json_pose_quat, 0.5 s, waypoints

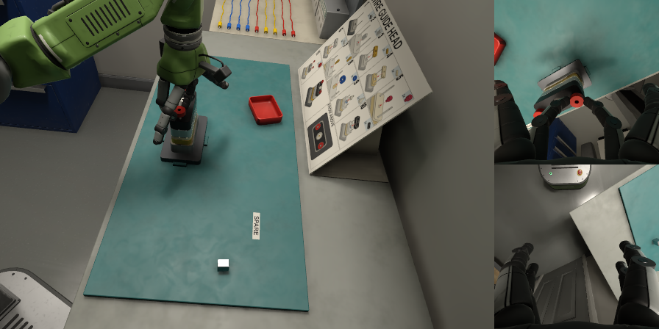R 522 92 191, 0 0 -100, 0 100 0, 126, tips 18 -74 147, 18 74 147, -18 74 147, -18 -74 147. L 355 561 146, 0 0 -100, -5 -100 1, 126, tips 18 99 131, 18 -103 129, -18 -17 150, -18 19 150. Base. Camera 662 178 580, -25 59 -77, 86 50 11
{"right": {"position": [0.522, 0.092, 0.191], "rotation": [0.001, 0.000, -1.000, 0.001], "gripper": 0.126, "thumb": [0.018, -0.074, 0.147], "index": [0.018, 0.074, 0.147], "middle": [-0.018, 0.074, 0.147], "ring": [-0.018, -0.074, 0.147]}, "left": {"position": [0.355, 0.561, 0.146], "rotation": [0.002, 1.000, -0.023, -0.002], "gripper": 0.126, "thumb": [0.018, 0.099, 0.131], "index": [0.018, -0.103, 0.129], "middle": [-0.018, -0.017, 0.150], "ring": [-0.018, 0.019, 0.150]}, "base": [0.000, 0.000, 0.000]}

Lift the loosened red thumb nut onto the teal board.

{"right": {"position": [0.523, 0.092, 0.190]}, "left": {"position": [0.349, 0.508, 0.149], "rotation": [0.002, 0.951, -0.309, -0.002], "index": [0.018, -0.104, 0.128], "middle": [-0.018, -0.006, 0.146], "ring": [-0.018, 0.006, 0.146]}}
